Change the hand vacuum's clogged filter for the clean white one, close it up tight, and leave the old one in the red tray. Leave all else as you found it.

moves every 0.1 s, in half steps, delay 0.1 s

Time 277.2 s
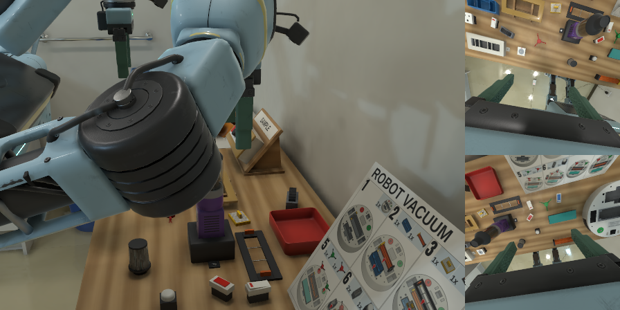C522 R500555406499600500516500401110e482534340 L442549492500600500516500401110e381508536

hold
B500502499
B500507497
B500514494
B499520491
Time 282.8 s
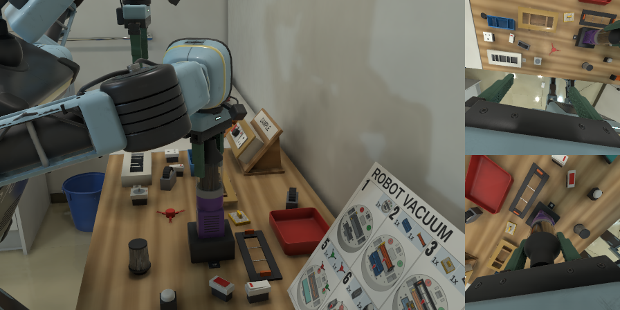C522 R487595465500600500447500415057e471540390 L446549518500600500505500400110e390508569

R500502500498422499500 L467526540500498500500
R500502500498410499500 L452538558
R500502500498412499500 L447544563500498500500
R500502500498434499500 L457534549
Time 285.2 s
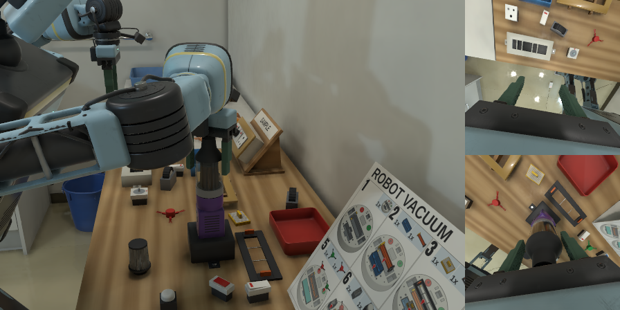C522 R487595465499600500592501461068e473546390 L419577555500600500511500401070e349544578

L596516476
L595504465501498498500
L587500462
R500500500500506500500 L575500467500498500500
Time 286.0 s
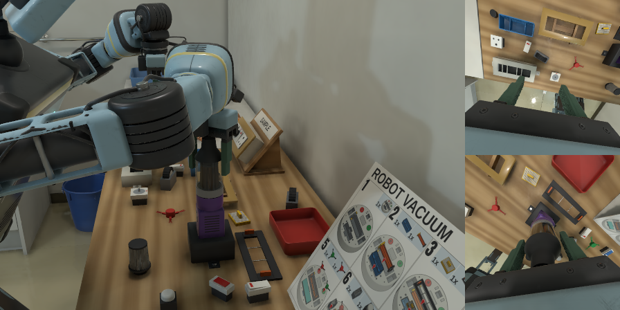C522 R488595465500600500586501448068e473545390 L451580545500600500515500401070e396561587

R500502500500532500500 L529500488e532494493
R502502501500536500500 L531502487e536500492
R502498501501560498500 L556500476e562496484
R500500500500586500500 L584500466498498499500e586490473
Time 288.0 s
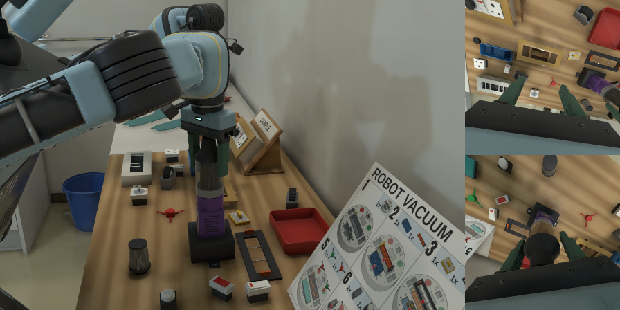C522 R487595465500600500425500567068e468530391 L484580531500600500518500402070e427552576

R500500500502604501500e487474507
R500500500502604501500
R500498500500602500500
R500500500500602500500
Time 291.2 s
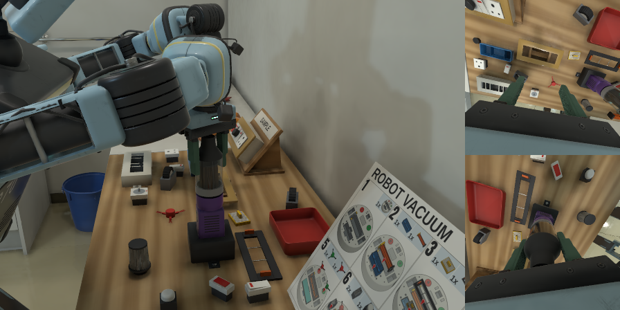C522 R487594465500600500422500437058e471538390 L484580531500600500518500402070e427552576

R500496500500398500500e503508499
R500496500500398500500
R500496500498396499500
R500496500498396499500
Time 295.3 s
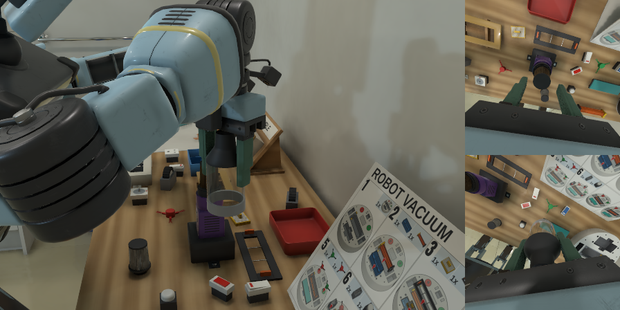C522 R496571403500600500576500435058e461539339 L487589465500600500518500402052e460546536

L500548500
L500534500500500500460
L500518500500500500460
L500508500500500500461
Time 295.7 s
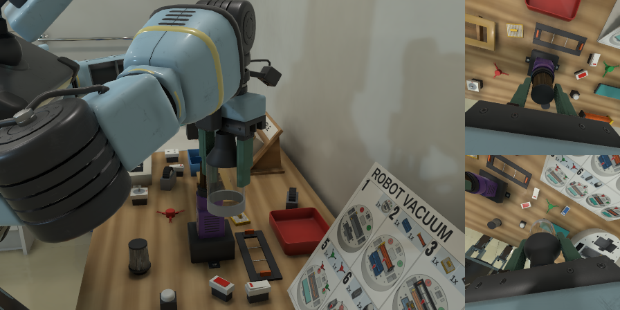C522 R496571403500600500576500435058e461539339 L488599465500600500518500402045e461552537

hold
hold
L500488500
L504468501
L525456506
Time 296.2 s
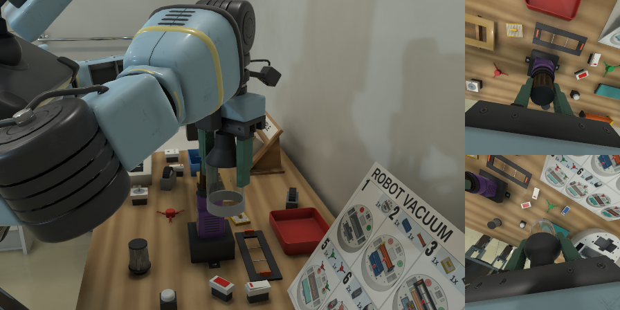C522 R496571403500600500576500435058e461539339 L487599465500600500518500402038e461552537

L550466514
L573492521e504490487
L587518523
L591530524
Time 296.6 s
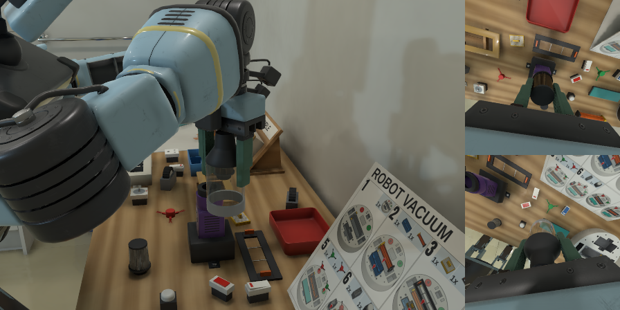C522 R496571403500600500576500435058e461539339 L498592468500600500518500402038e461548535

L589534524
L587538523
L585542523
L583550522
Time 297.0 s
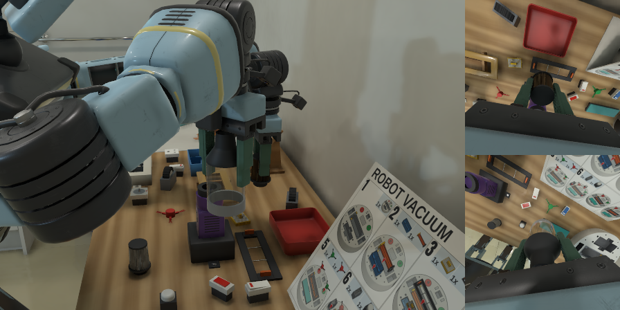C522 R496571403500600500576500435058e461539339 L517600474499600500518500402038e464552528

L576558520
L558570514
L539578510
L520570504
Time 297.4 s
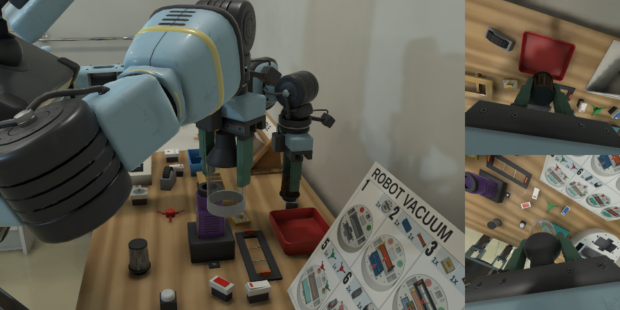C522 R496571403500600500576500435058e461539339 L532610477499600500518500402038e467559517

L506550500
L500524500
hold
L500500500
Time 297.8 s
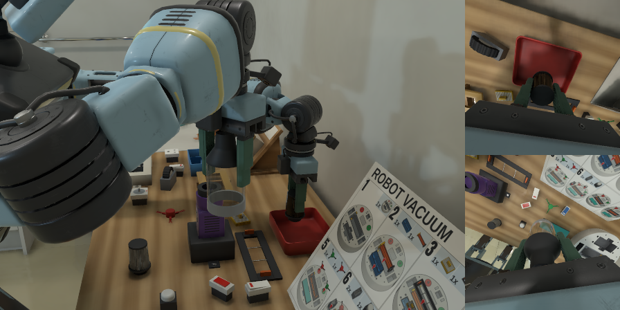C522 R496571403500600500576500435058e462539339 L536623478500600501518501402038e467565514

hold
L500504500
L500520500
L500536500
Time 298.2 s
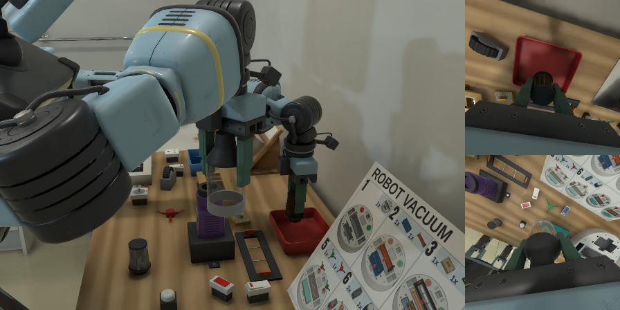C522 R496571403500600500576500435058e462539339 L536624478500600501518501402038e467565514

L500542500
L500538500
L500532500498498499500
L500526500
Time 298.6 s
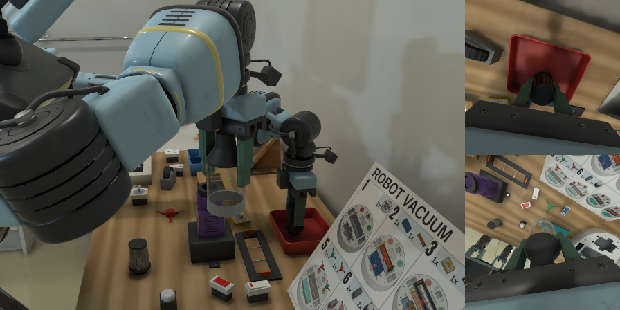C522 R496571403500600500576500435058e462539339 L536633478500600500518500402038e467569513

L500514500500500500500
hold
hold
L500508500500500500514
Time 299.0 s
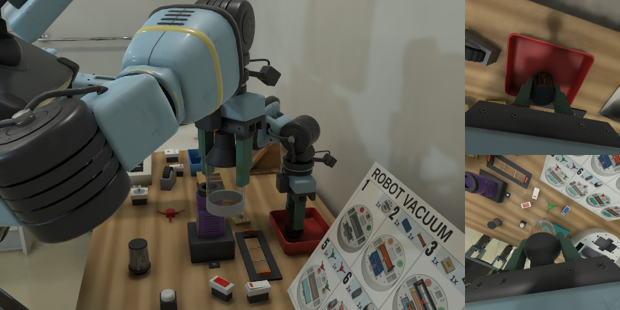C522 R496571403500600500576500435058e461539339 L536634478500600500518500402038e467570512

hold
L500504500
hold
L500492500500500500506
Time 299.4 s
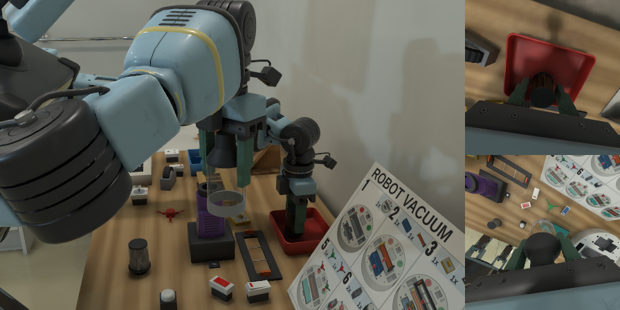C522 R496572403500600500576500435058e462539339 L536636478500600500518500402052e467571512

L500470500
L498444499500500500512
L484424505
L463422511
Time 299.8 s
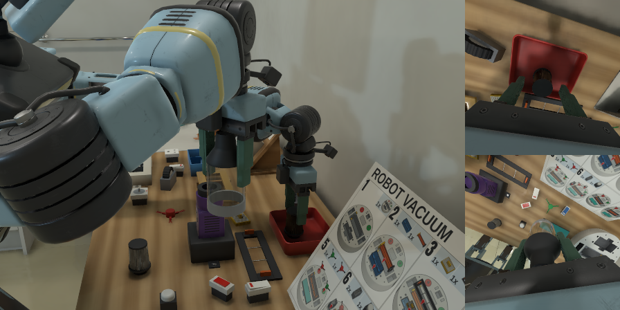C522 R496571403500600500576500435058e462539339 L535627478500600500518500402070e467567514

L439450514
L420486515
L407504502
L401506481
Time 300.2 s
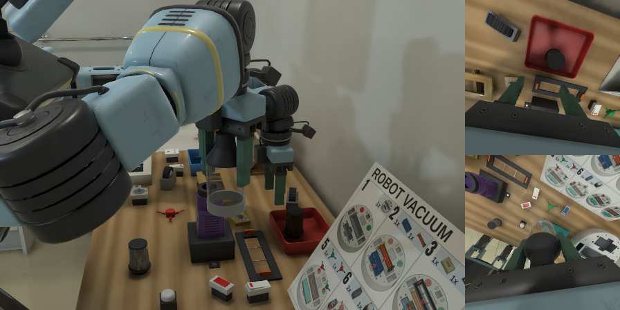C522 R496571403500600500576500435058e461539339 L523618481501600500519500402070e464562531

L398506464e484496537
L399504456
L402504450
L403504449
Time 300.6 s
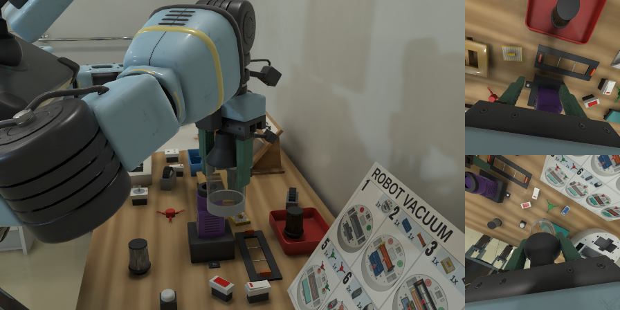C522 R496571403500600500576500435058e461539339 L499619473501600500519500402070e460562540

L402504446
L374508433
L494496498501500498503
L494496498501502498503
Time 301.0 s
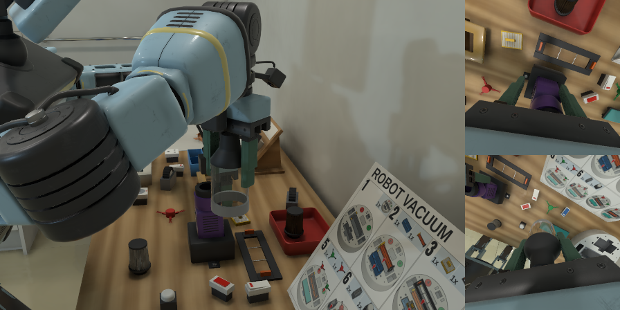C522 R498572404499600500576500435058e462539339 L494619471505600501525500403069e460561541

L493496496499506502497
hold
hold
L504480499
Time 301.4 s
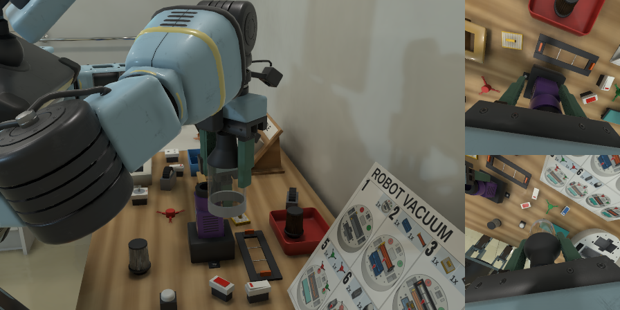C522 R497572403500600500576500435058e461539338 L495618471506600502526500403068e460561541

L515456500499504504500
L515428500499502504500
L503416499499502504505
L473420485499502504500
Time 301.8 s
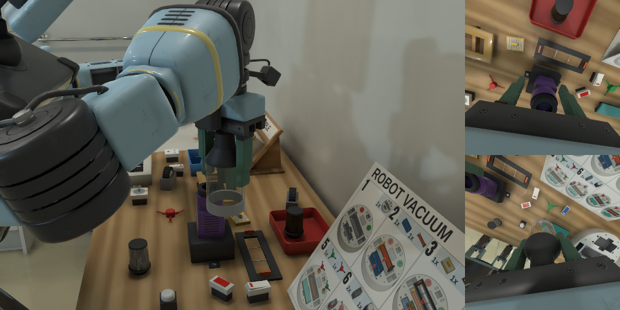C522 R496571403500600500576500435058e461539339 L497607471504600501524500403068e460557540

L441436469499500504500
L419466458499500504497
L407492454499500504500
L406514454501500504500e509498478
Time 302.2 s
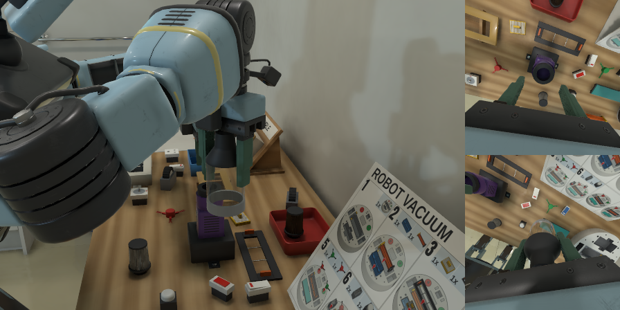C522 R496571403500600500576500435058e461539339 L483596464502600500524500403070e460551538

L407528454501500504500e512500470
L413544458499500504500
L420562462499500504500
L429574467
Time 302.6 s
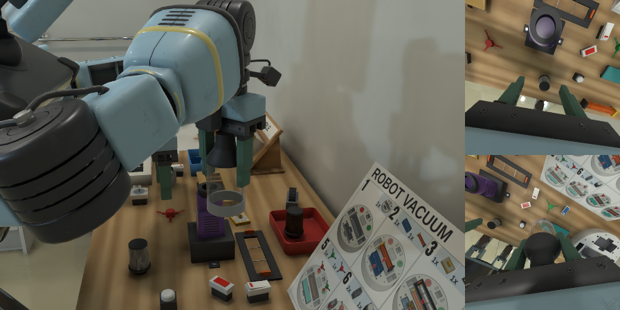C522 R496571403500600500576500435058e462539339 L465601455500600500524500403070e463552532

L438576472
L452560479
L467542485
L482522492
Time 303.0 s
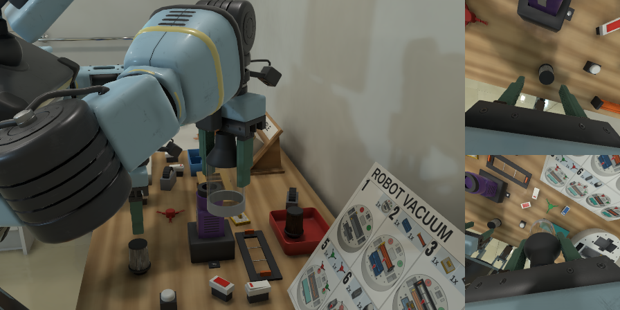C522 R496571403500600500576500435058e462539339 L450618448499600500524500403070e465560525

hold
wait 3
L502500501
hold
L502500501
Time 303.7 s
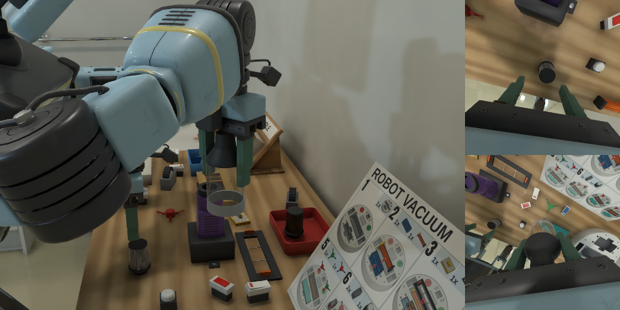C522 R496571403500600500576500435058e461539339 L449619448499600500524500403070e466562524

hold
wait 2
L508518494500500500488
L516538488500500500482
L511556491
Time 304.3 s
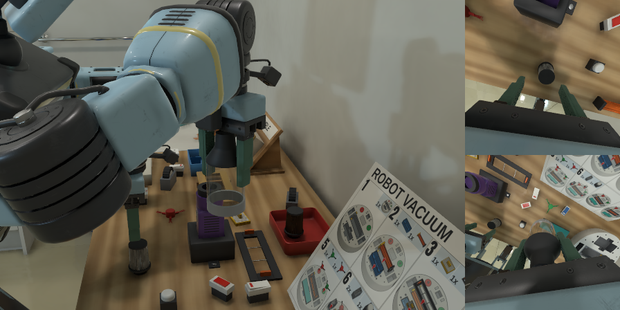C522 R496571403500600500576500435058e461539339 L450620448499600500524500403069e466563523

L504566495e499530496
L500558500501500498500
L500540500499500497460
L500522500498500499460
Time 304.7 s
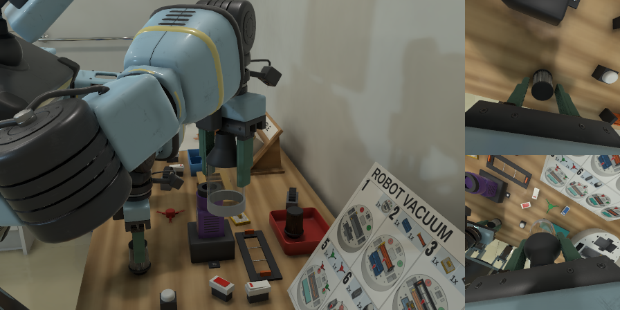C522 R496571403500600500576500435058e461539339 L451632446499600500524500403052e466569522

L500508500500500500462
hold
hold
L499480502
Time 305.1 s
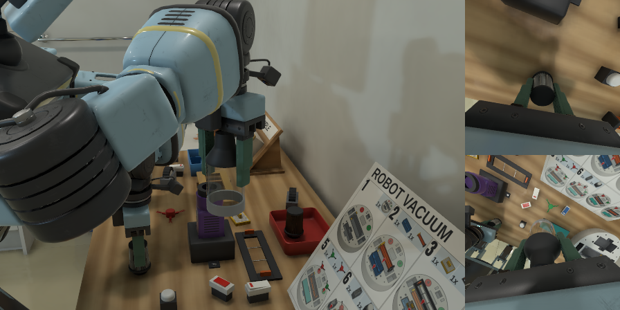C522 R496571403500600500576500435058e461539339 L451636446500600500524500403037e465571522

L499450502
L502420501
L506402502
L518396510
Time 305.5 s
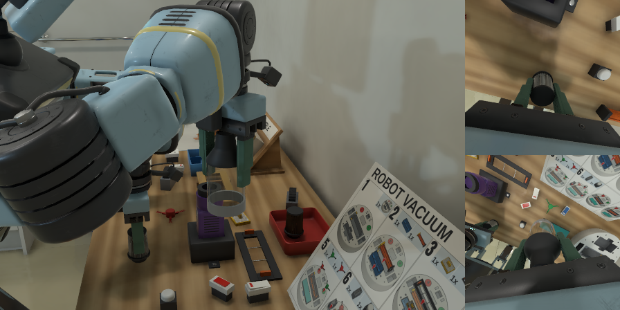C522 R496571403500600500576500435058e462539339 L452626446500600500524500403037e466565522

L532400518
L550412528
L564422535
L573430540
